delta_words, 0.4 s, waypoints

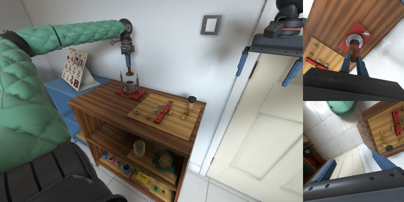R 349 150 376, 0 100 0, -74 0 68, 110. L -151 238 819, 0 100 0, 8 0 100, 19. Camera 1260, 0 54 84, 100 0 0

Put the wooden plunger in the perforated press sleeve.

R right 1 L left 7 down 48 away 5 tipaway 0 close 4
